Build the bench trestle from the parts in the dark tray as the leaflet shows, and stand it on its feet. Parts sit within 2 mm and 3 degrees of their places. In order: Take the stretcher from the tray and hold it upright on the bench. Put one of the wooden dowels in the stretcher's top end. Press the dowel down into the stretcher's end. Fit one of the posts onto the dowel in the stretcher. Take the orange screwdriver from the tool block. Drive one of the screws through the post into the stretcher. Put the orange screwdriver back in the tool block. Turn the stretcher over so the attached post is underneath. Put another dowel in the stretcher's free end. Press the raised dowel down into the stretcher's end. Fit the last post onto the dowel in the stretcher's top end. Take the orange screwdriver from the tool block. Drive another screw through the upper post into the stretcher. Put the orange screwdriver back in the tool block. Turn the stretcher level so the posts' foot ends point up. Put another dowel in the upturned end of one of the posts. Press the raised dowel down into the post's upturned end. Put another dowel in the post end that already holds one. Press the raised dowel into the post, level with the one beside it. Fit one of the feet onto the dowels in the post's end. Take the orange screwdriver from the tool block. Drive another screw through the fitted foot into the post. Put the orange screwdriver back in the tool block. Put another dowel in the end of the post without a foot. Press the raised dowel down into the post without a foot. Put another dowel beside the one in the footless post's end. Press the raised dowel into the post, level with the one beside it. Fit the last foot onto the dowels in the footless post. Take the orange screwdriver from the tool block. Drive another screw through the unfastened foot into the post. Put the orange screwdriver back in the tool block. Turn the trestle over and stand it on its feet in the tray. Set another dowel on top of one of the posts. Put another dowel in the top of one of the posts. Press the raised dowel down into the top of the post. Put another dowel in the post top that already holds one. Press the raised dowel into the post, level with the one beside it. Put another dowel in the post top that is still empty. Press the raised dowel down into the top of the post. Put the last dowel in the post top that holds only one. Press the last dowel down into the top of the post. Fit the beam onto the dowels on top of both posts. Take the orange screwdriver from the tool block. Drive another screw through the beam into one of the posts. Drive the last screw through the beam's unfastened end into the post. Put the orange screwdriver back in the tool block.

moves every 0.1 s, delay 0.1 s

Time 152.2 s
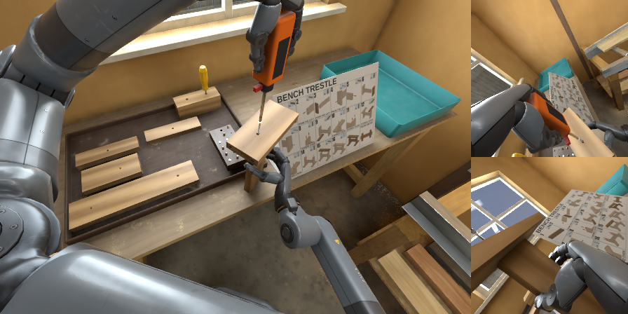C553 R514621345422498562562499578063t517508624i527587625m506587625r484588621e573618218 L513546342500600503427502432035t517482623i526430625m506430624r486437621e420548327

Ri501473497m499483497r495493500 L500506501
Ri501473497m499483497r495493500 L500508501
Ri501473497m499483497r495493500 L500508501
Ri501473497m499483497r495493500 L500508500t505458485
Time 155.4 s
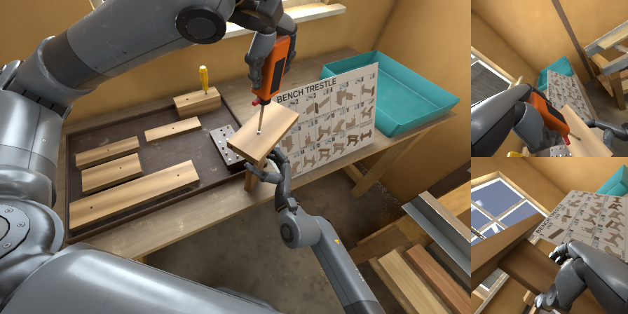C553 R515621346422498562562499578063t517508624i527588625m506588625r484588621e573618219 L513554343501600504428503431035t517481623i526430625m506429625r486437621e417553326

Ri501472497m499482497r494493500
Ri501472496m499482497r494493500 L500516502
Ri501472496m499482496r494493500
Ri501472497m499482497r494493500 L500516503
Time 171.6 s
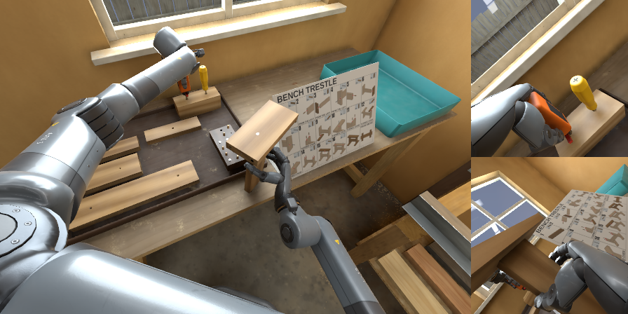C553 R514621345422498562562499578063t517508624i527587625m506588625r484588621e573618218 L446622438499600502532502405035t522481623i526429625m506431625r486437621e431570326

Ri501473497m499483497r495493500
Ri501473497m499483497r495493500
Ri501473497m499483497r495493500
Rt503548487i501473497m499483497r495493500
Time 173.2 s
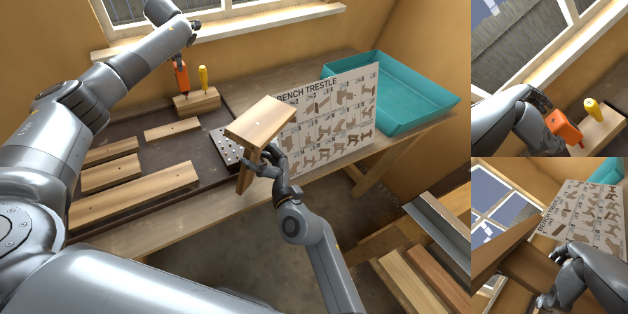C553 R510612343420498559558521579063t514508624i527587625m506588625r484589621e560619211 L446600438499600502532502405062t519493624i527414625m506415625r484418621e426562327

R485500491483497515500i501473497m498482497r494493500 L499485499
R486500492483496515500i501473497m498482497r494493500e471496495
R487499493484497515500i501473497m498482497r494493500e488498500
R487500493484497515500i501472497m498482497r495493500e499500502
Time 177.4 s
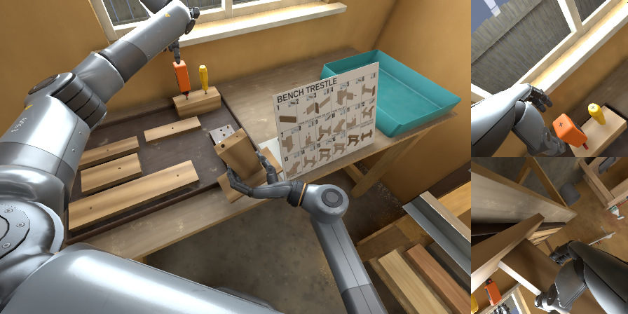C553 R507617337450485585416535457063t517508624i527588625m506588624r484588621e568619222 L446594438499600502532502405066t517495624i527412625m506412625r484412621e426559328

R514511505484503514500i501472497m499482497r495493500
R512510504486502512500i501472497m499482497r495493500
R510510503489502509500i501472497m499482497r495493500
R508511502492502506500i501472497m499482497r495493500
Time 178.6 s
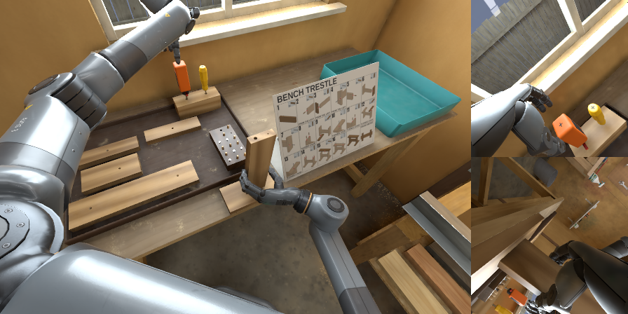C553 R515634340456499590410501456063t516508624i527588625m506588624r484588621e567619223 L446594438499600502532502405066t517495624i527412625m506412625r484412621e426559328

R500504500500500500500i501472496m499482496r495493500
Rt504547487i501472496m499482496r495493500
Ri501472496m499482496r495493500
Ri501473497m499482497r495493500
Ri501473497m499482497r495493500
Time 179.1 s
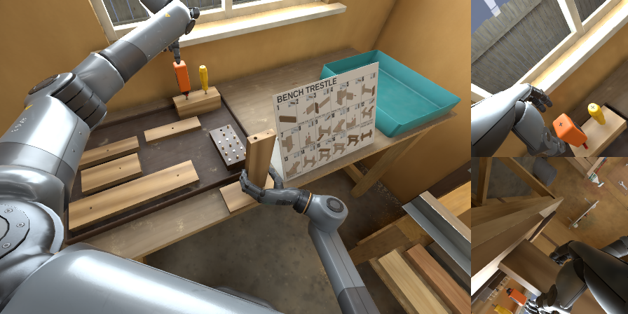C553 R515634340456499590410500456063t515508623i527587625m506588624r484588621e567619224 L446594438499600502532502405066t517495624i527412625m506412625r484412621e426559328

Rt505548487i501473497m499482497r495493500
Ri501473497m499482497r495493500
Ri501473497m499482497r495493500
Ri501473497m499482497r495493500
Rt506548487i501473497m499482497r495493500 L500501501
Ri501473497m499482497r495493500
Ri501473497m498482497r495493500
Ri501473497m498482497r495493500
Ri501473497m498482497r495493500
Ri501473497m498482497r495493500
Ri501473497m498482497r495493500 Lt499503500i500496501m500507498r500502499
Ri501473497m498482497r495493500 Lt500509500i501490501m500527487r502521494
Rt506548487i501473497m498482497r495493500 Lt500514499i502486499m500538469r503539477
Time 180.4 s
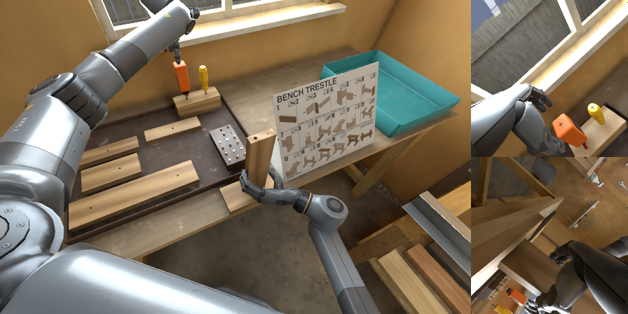C553 R514634340456499590410500456063t515508624i527588625m506588624r484588621e567619224 L446594438499600502532502405066t517495624i527411625m506414625r484413621e427559328

Ri501473497m498482497r495493500 Lt500514498i501488498m500533457r503542455
Ri501473497m498482497r495493500 Lm500517465r501525454
Rt507548487i501473497m498482497r495493500 Lt500505499
Ri501473497m498482497r495493500 Li500499500r500500490
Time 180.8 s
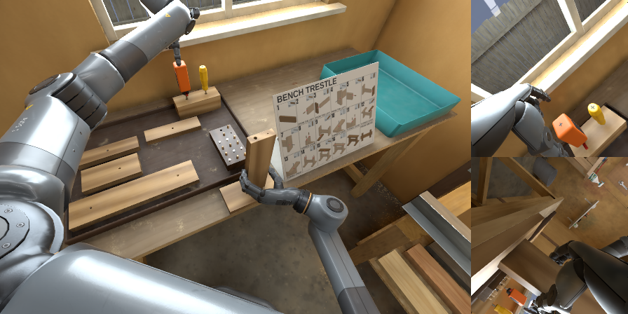C553 R514634340456499590410500456063t516508624i527588625m506588624r484588621e567619224 L446594438499600502532502405068t517510622i529397624m506454586r487457586e427559328

Ri501473497m498482497r495493500 Lm500500498r500500497
Ri501473497m498482497r495493500
Ri501473497m498482497r495493500 L502501500t500496501i499509501
Ri501473497m498482497r495493500 L507502499500503500500t500491502i499514502
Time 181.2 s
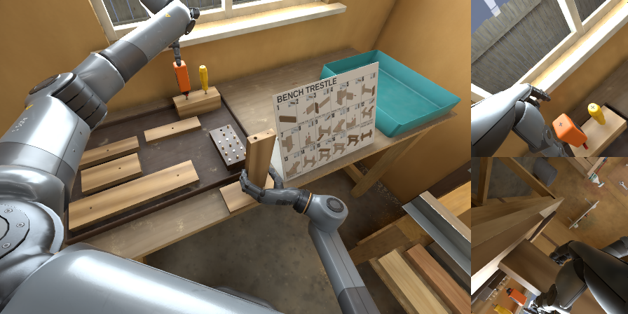C553 R514634340456499590410501456063t516508624i527588625m506588624r484588621e567619224 L446594438499600502532502405071t517513622i529395624m506456575r487460567e427559328

Ri501473497m498482497r495493500 L512505498500506500500t500489501i499514498
Ri501472497m498482497r495493500 L517506496500508500500t500488500i499512493
Ri501472497m498482497r495493500 L520507495500509500500t500489495i499511487
Ri501472497m498482497r495493500 L520508495500510500500t500487488i499511487
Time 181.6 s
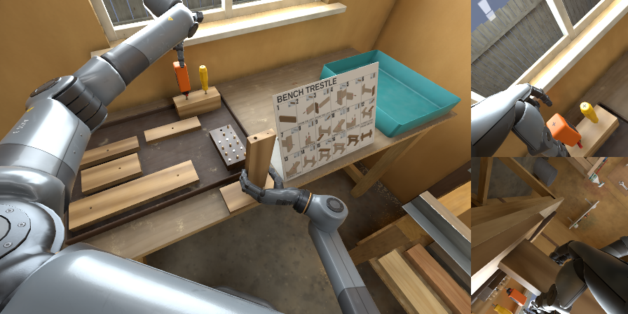C553 R515634340456499590410501456063t516508624i527588625m506588624r484588621e567619224 L450596437499600502526502404053t517503624i527411624m506456575r487460567e426561328

Ri501472497m498482497r495493500 L520509495499510500500t500488485i499511491
Ri501472497m498482497r495493500 L520509495499510500500t500490489i499510496
Ri501472497m498482497r495493500 L519510494500510500500t500490495i499510499
Ri501472497m498482497r495493500 L518511493500510500500t500490498i499505500
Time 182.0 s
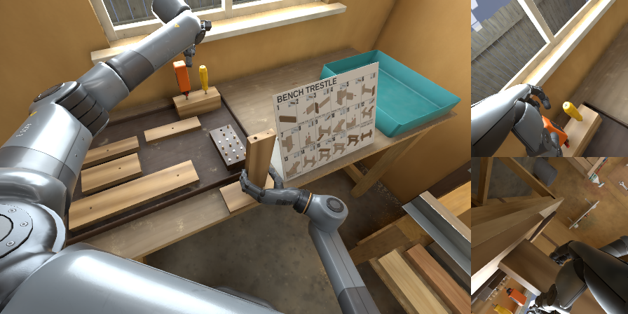C553 R515634340456499590410501456063t516508624i527588625m506588624r484588621e567619224 L459599435499600502512502401029t517486611i526426609m506456575r487460567e426563327

Ri501472497m498482497r495493500 L517512493500510500500t500489499i499505500
Ri501472497m498482497r495493500 L516513493500510499500t500492500i500504500
Ri501472497m498482497r495493500 L515514492499510499500t501501499i500505498m500500499r500500499
Ri501472496m498482497r495493500 L515514491499510500500t500506500i500501500m500501500r500499500
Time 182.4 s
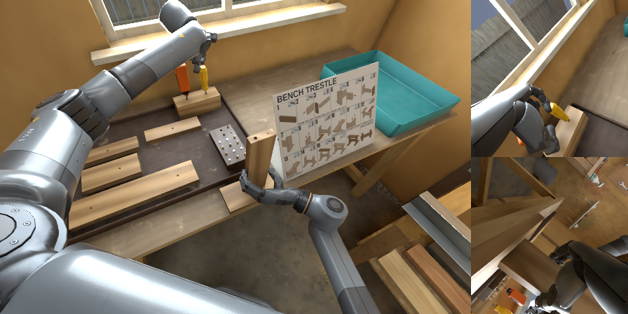C553 R514634340456499590410501456063t516508624i527588625m506588624r484588621e567619224 L467605431499600502495502400011t517473608i526435609m506456575r487460567e425566326

Ri501472496m498482497r495493500 L515514491500509500500t500501500i500501500m500501500
Rt507548487i501472497m498482497r495493500 L513516491500509500500t500497500i500500501m500500501
Ri501473497m498482497r495493500 L512516491500510500500t500496500e495503497
Ri501473497m498482497r495493500 L512517491500510500500t500498499i500503499m500499500r500501500
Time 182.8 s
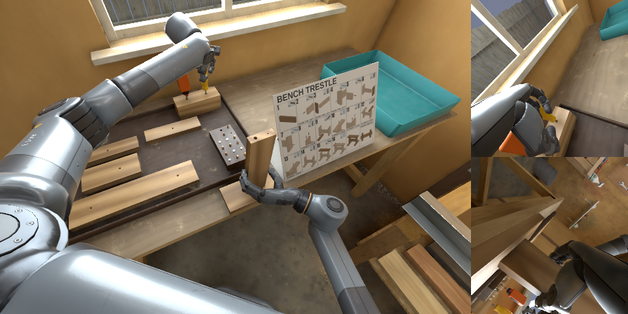C553 R514634340456499590410501456063t516508624i527587625m506588624r484588621e567619224 L473611427499600501480501402011t518474608i525437609m506457575r487459567e424569324

Ri501472497m498482497r495493500 L511516490500510500500t501489496i499511495m500500497r500500498
Ri501472497m498482497r495493500 L511517490499510500500t500498500i500499500m500500499r500501500
Ri501472497m498482497r495493500 L510517490499510500500m500500501
Ri501472496m498482497r495493500 L509518490500509500500r500500501
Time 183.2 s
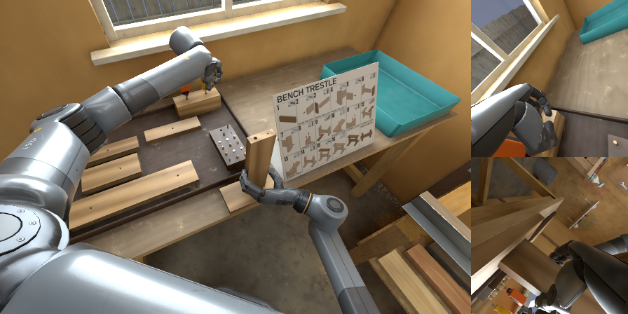C553 R515634340456499590410501456063t517508624i527588625m506588624r484588621e567619224 L478618422499600501466501406001t518467605i525443606m506456573r487460566e423571323

Ri501472496m498482497r495493500 L509517490500509499500i500498501m500500501
Ri501472497m498482497r495493500 L508518489500510499500
Ri501473497m498482497r495493500 L508518489500510500500
Ri501473497m498482497r495493500 L508518490499510500500
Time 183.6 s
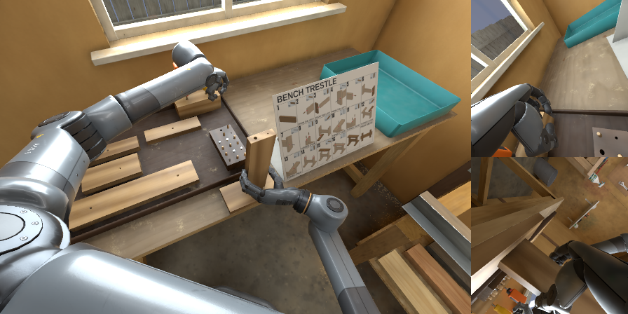C553 R515634340456499590410501456063t517508624i527587625m506588624r484588621e567619224 L482625418500600501452501412007t517471607i525437609m506456575r487460567e422574321

Ri501472497m498482497r495493500 L508518490499510500500
Ri501472497m498482497r495493500 L507518489500509500500
Ri501472497m498482497r495493500 L506518489500509500500
Ri501472496m498482497r495493500 L506519489500510500500
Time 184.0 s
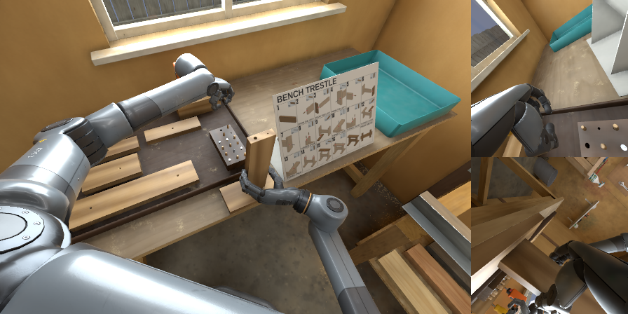C553 R514634340456499590410501456063t517508624i527588625m506588624r484588621e567619224 L486633413500600501440500420007t517471607i525437609m506456575r487460567e421577320

Ri501472496m498482497r495493500 L507519490500510500500
Ri501472497m498482497r495493500 L507519490499509500500
Ri501473497m498482497r495493500 L506517490499508500500
Ri501473497m498482497r495493500 L505512492500507500500
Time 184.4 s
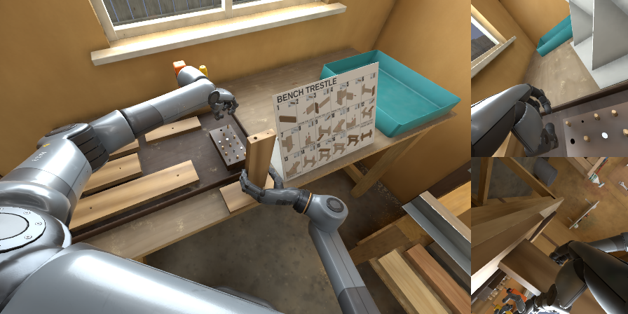C553 R515634340456499590410501456063t517508624i527587625m506588624r484588621e567619224 L488641408500600500429500430007t517471607i525437609m506456575r487460567e422579319

Ri501472497m498482497r495493500 L503508495500504500500
Ri501472497m498482497r495493500 L501504498500502500500
Ri501472497m498482497r495493500 L500502500
Ri501472496m498482497r495493500 L500501501
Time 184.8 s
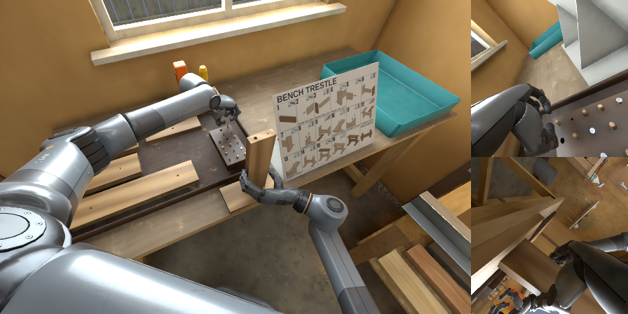C553 R515634340456499590410501456063t517508624i527588625m506588624r484588621e567619224 L490645405500600500424500435007t517471607i525437609m506456575r487460567e422581318

Ri501472496m498482497r495493500
Ri501472497m498482497r495493500
Ri501473497m498482497r495493500
Ri501473497m498482497r495493500
Ri501472497m498482497r495493500
Ri501472497m498482497r495493500 L500501500
Ri501472497m498482497r495493500 L501503499
Ri501472496m498482497r495493500 L501506499499501500500
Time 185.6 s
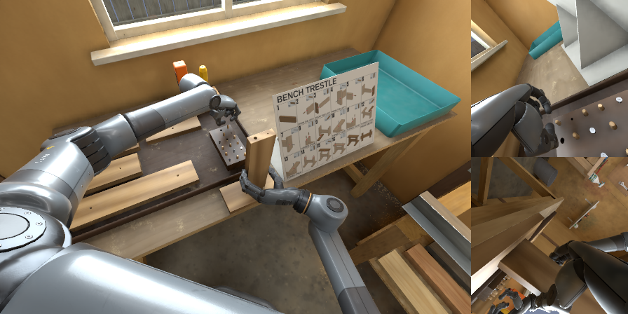C553 R514634340456499590410501456063t517508624i527588625m506588624r484588621e567619224 L490645405500600500424500435007t517471607i525437609m506456575r487460567e422581318

Ri501472496m498482497r495493500 L501508499
Ri501472497m498482497r495493500 L500509500
Ri501473497m498482497r495493500 L500510500
Rt507548487i501473497m498482497r495493500 L500510500
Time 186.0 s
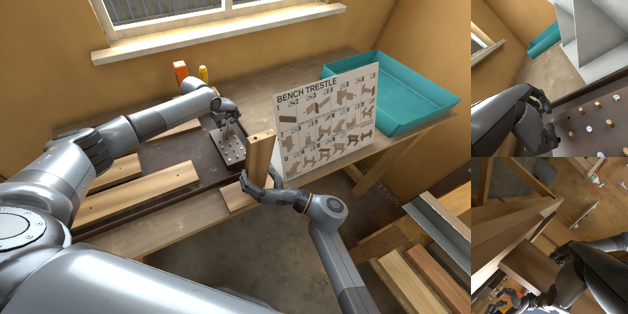C553 R514634340456499590410501456063t517508624i527587625m506588624r484588621e567619224 L490648405500600500424500436007t517471607i525437609m506456575r487460567e424582318

Ri501472497m498482497r495493500 L500509501
Ri501472497m498482497r495493500 L500506501
Ri501472497m498482497r495493500
Ri501472496m498482497r495493500 L500501500
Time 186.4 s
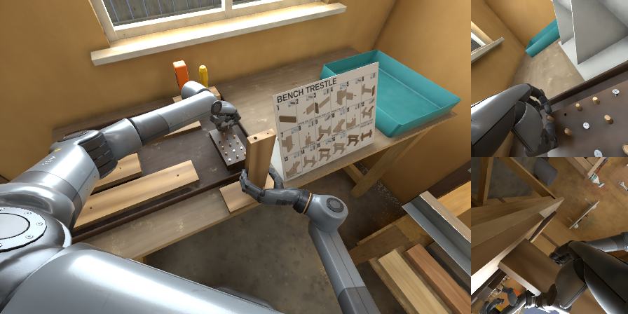C553 R514634340456499590410501456063t517508624i527588625m506588624r484588621e567619224 L490652405500600499424499436007t517471607i525437609m506456575r487460567e425583318

Ri501472496m498482497r495493500 Lt500496500i500504500
Ri501472497m498482497r495493500 Lt500495500i500505500
Ri501473497m498482497r495493500 Li500505500
Ri501473497m498482497r495493500 Lt500497500i500505500
